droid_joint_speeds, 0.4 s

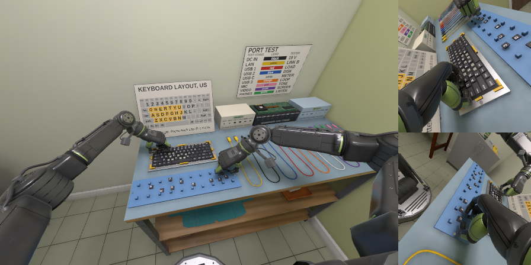R joints 91 64 -106 110 116 -50 -57, 396 -197 18, 1 0 -100, 1 100 0, 11, tips 17 28 107, 18 66 108, 7 43 74, -10 40 66, -21 39 60. L joints 72 21 -67 56 100 -76 -64, 575 81 19, -1 0 -100, 2 100 0, 14, tips 17 -26 107, 17 -68 108, 7 -43 74, -10 -40 66, -21 -39 59. Torso joints 363. Base. Camera 107 -18 516, 75 -16 -64, -20 -98 0

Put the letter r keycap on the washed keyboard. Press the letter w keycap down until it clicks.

[0.02, 0.07, -0.05, 0.11, -0.19, 0.18, 0.37, 0.88, 0.000, 0.000, 0.000, 0.000, 0.000, 0.000, 0.000, 0.000, 0.000, 0.000, 0.000, 0.000, 0.000, 0.000, 0.000, -0.06, 0.20, -0.04, 0.55, -0.04, 0.10, 0.34, 0.90, 0.000, -0.006, -0.002, 0.000, 0.009, -0.003, 0.000, 0.000, -0.003, 0.000, 0.000, 0.000, 0.000, 0.000, 0.000, -0.001, 0.000, 0.000, 0.000]
